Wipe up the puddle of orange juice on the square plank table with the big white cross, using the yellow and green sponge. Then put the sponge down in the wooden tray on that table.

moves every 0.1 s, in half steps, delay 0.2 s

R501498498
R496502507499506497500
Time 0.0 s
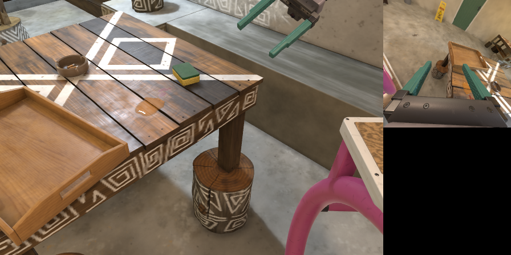C540 R531568395424546453436465569080e596453384

R488508521496516494500
R476518540492530489500
R466528559487544485500
R461534575485554481500
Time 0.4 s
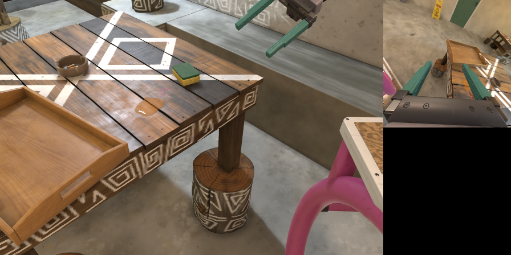C540 R528570400421547460443469576080e595453384

R459538584484560479500
R459540589482562478500
R459542587482562478500
R459542587483564476500
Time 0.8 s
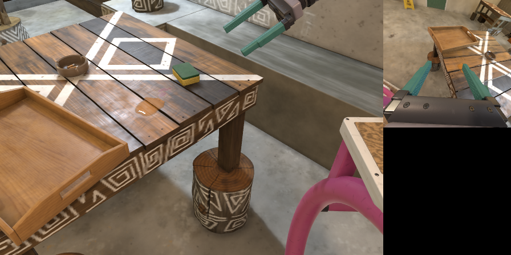C540 R520578416418556486474486596080e586456382

R462540586485564477500
R462540586485564477500
R464542587483564476500
R463540584483564476500
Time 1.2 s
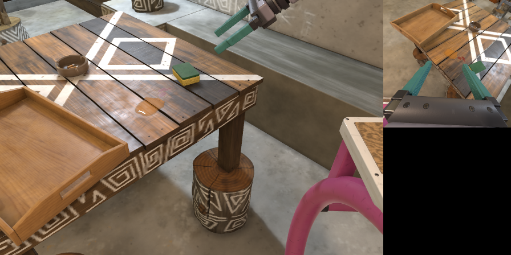C540 R512587434428568512516499599080e574461378

R467540580485562477500
R472536571486556480500
R476530562488548483500e458544499
R480522555490542484500e429556472
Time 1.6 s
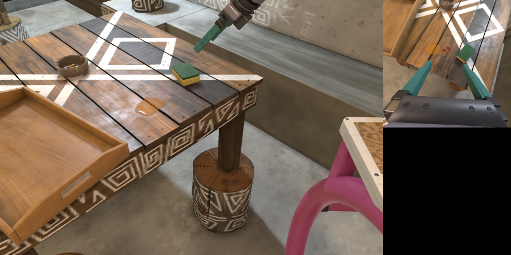C540 R506595449446580528552505585080e566466376

R478526554490542484500e393586441
R474538563488546483500e374630434
R471552568488550483500e388666452
R472564562490542484500e424668483
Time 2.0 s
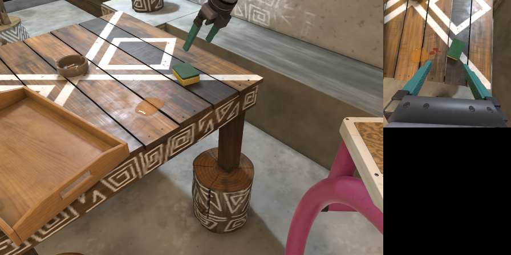C540 R501602463468588535578504562080e546486369

R477572551494528490500e463646513
R487564536497514496500e490602524
R494546522500506500500e500560522
R495524511e502530514
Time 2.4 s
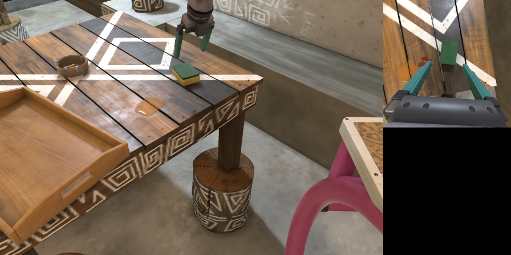C540 R496616474483592535590500544080e535515369

R497514505
hold
hold
hold
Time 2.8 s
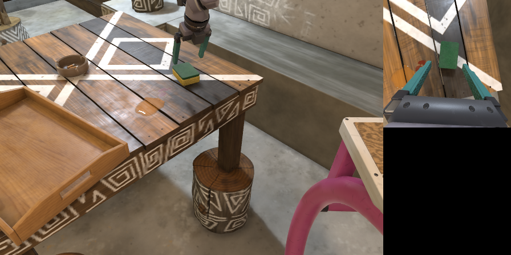C540 R495621476483592535590500544080e536520371

hold
hold
hold
R504494497
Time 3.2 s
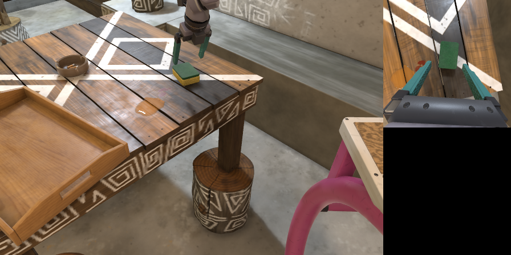C540 R495621476483592535590500544080e536520371

hold
hold
hold
R499510506
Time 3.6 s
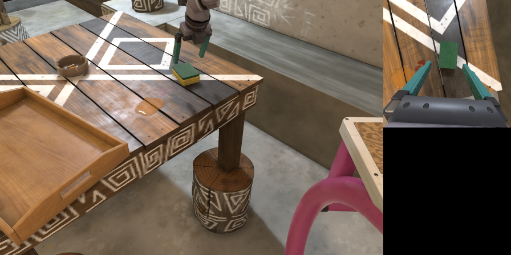C540 R495620476483592535590500544080e536519371

R498524513
R497542521500502500500
R492550525
R492556525
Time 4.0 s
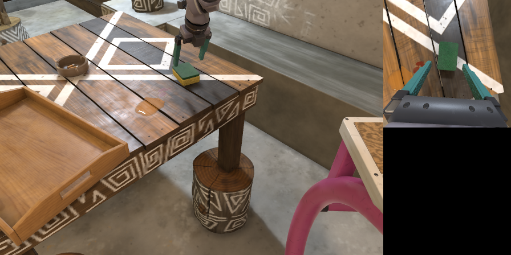C540 R495624478483592535590500543080e536522372

R493550523
R493540514
R495530511
R497514505
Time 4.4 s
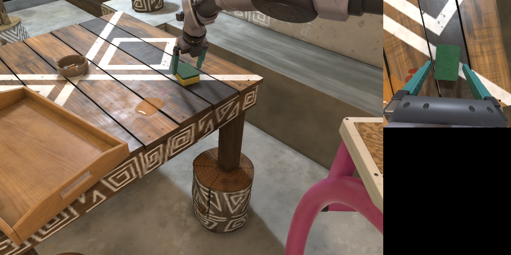C540 R493636483484592535590500543080e541537380

hold
hold
R499496497500500500460
R499496497500500500460
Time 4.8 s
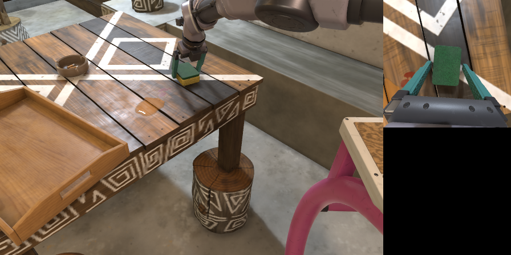C540 R493638484483592535590500543080e542540381

R501496498500500500460
hold
hold
R501498498500500500490
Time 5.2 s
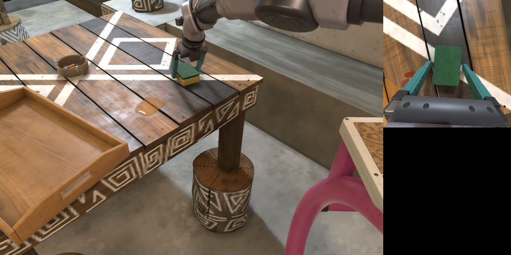C540 R493638484483592535590500543053e542540381

R502500496500500500490
hold
R501498498
hold
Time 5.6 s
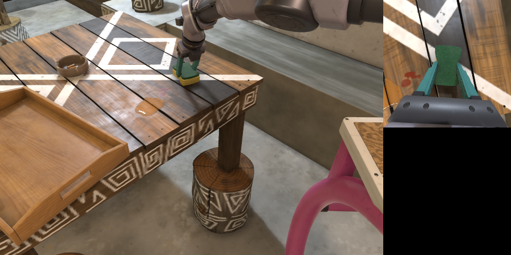C540 R493638484483592535590500543042e542540381

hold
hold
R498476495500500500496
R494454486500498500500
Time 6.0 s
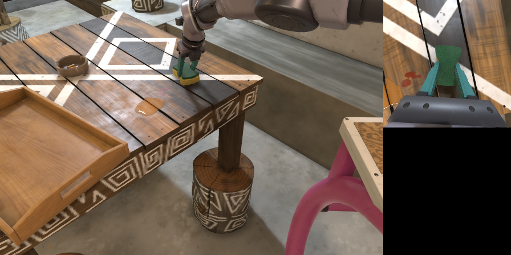C540 R493638484483592535590500543038e542540381

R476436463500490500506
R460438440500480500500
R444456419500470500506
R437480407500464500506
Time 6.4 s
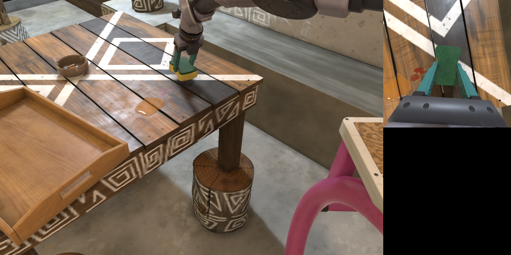C540 R489629479481592534588500547049e539533378

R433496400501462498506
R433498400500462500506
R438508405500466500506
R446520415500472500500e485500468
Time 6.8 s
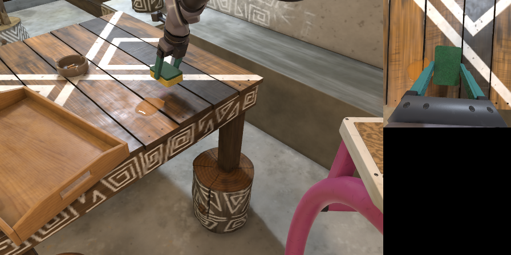C540 R474626458473592528572499570063e533520366

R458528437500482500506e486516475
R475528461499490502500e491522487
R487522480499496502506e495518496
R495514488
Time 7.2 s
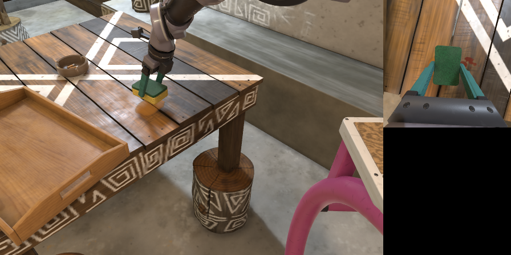C540 R465631445469592524561500579061e530522360

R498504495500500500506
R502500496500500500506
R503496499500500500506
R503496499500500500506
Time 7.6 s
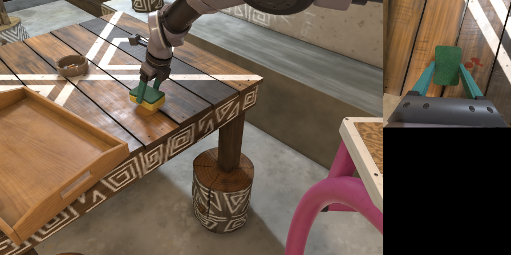C540 R464634443469592524560500580057e530523360

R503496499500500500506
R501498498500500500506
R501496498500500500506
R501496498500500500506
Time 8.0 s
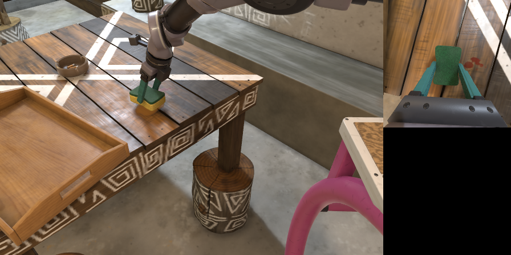C540 R464634443469592523560500580053e530523360

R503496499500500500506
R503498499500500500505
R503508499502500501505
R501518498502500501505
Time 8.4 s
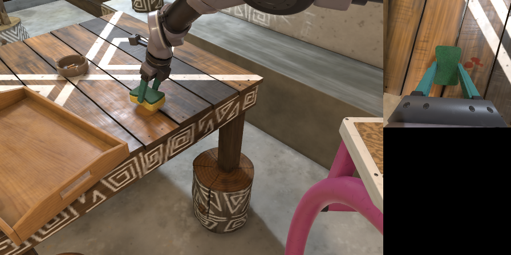C540 R464634443469592523560500580048e530523360

R501518498500500500505
R501510498500500500505
R500506500500500500505
R501506498500500500505
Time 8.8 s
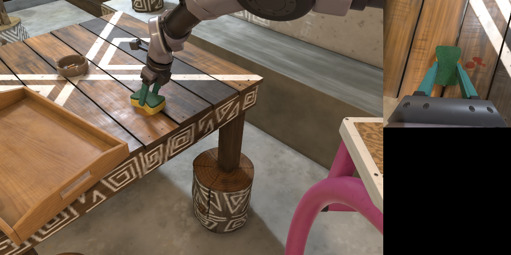C540 R464637443469592524560500580043e530526361

R503504499500500500505
R503500499500500500505
hold
R503500499500500500505
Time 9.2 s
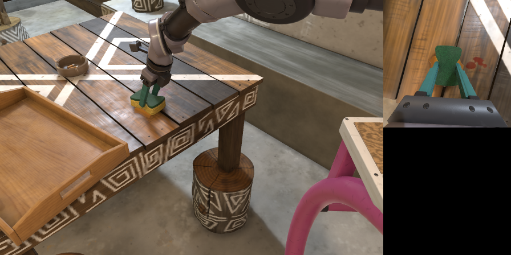C540 R464638443469592524560500580040e530527361

hold
R500504496500500500505
R495508491
R489508486500500500505
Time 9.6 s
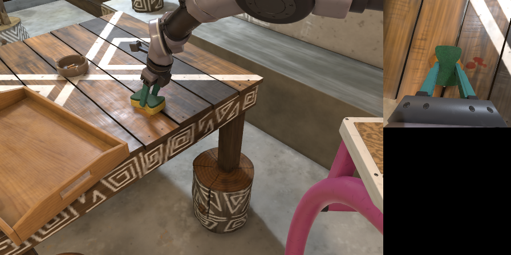C540 R464638444469592524560500580038e530527361

R483506480
R477506473500500500505
R475504470
R475504470
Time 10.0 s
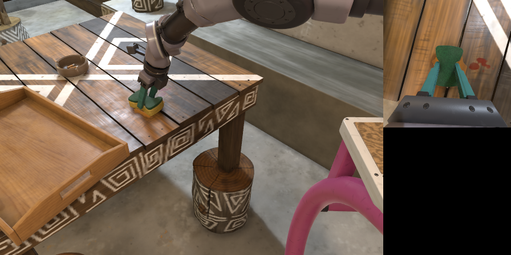C540 R461639441469592524560499580036e529529359

R478504472
R487504467497500501505
R502502465
R520502481
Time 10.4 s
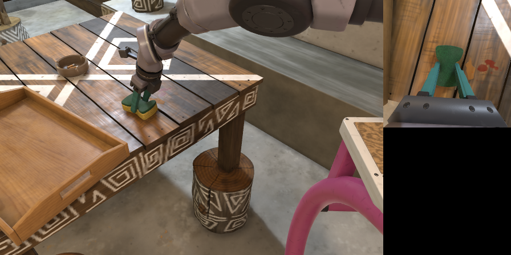C540 R458639437469592525560499580035e528530356

R533504501
R537504520
R538504532
R535504537
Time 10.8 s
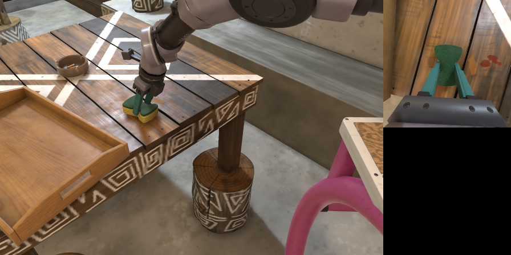C540 R461639435468592524560500580035e528526354

R534504539
R536502540
R536502540
R534504539
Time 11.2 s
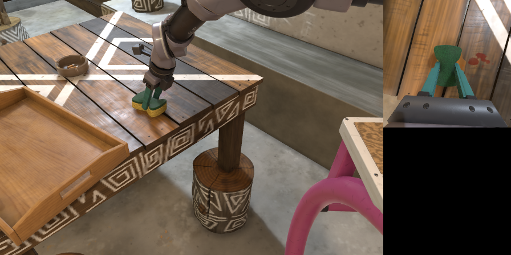C540 R467639442469592523560500580035e530524360

R530504539
R514502540
R497502538
R480504519
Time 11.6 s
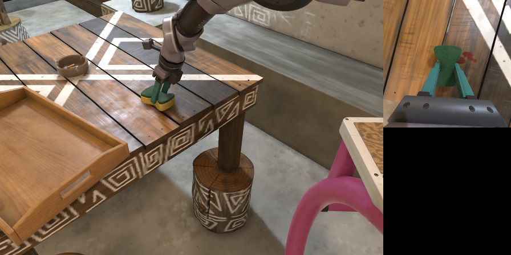C540 R472639449469592523560501580035e533524366

R468502498
R464502478
R466502465
R468502457
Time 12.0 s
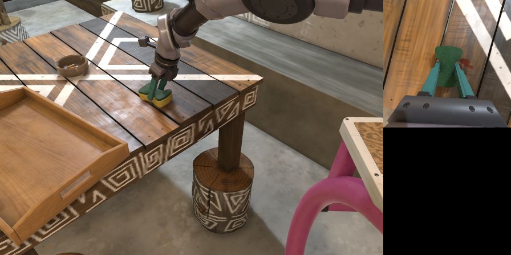C540 R467639452470592524560499580035e533531368

R470502456499500502505
R469502454
R470502456
R468498455
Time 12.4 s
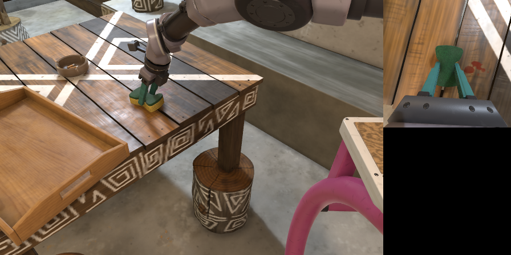C540 R461639445469592524561499580035e531531362

R472486457
R475452461
R478420467
R472408457500500500505e486446451
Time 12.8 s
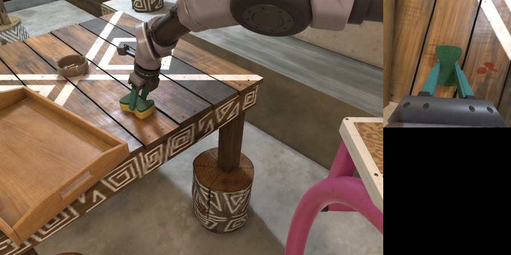C540 R455636437469592524560500580034e528528356

R461422439
R446444420500498500505
R440466413500496500500
R438478405500496500505
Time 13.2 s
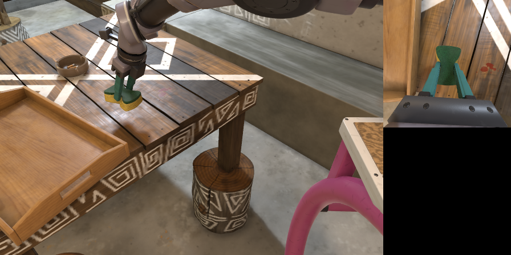C540 R447620426469592524560500580032e525519345

R438480405
R440480408500498500500
R443482416500498500500
R458484435500498500500
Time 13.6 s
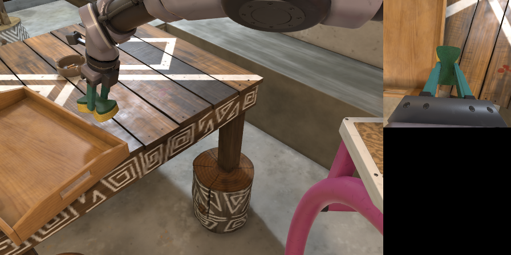C540 R436617409468592523559500581031e523520336

R471488455500498500505
R488492479
hold
hold
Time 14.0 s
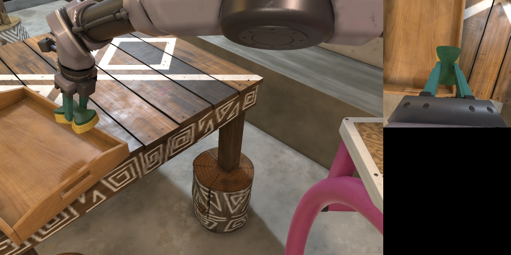C540 R427615397468592523557500582031e522523329

hold
hold
hold
hold
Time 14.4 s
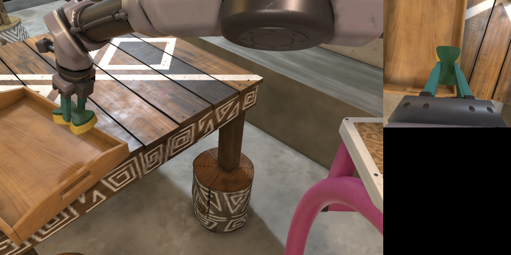C540 R427615397468592522557500582031e522523329

hold
R491498482
R477500464
R462508441502500501500
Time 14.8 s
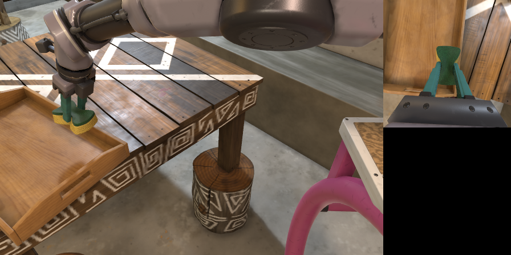C540 R427615397468592522558500582031e522523329

R457518434
R466546443
R481568471
R494576490
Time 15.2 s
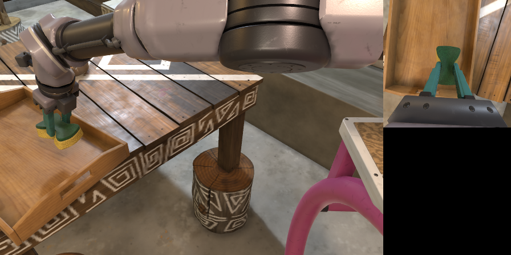C540 R419618385468592523558499582031e521529326

R498564495
R501546498e506548510
R502532501e506540505
R501516498
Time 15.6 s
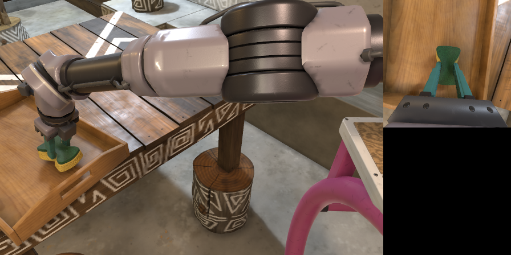C540 R418632383468592523558500582031e522543330

hold
hold
hold
R503498499500500500540
